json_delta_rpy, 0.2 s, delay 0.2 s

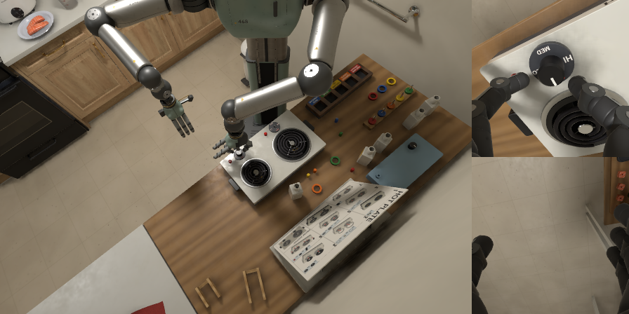R 388 -343 183, 0 0 -100, 78 62 0, 115, tips 0 -67 145, 23 66 147, 0 66 147, -23 66 147. L 480 -77 117, 4 -5 -100, -25 97 -6, 37, tips 0 27 145, 23 -103 129, 0 -28 147, -23 -103 129. Base. Camera 963 122 1204, -38 -17 -91, -13 98 -13

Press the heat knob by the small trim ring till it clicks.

{"right": {"position": {"x": 0.1, "y": -0.4, "z": -0.2}}, "left": {"position": {"x": 0.1, "y": -0.8, "z": 0.8}}}
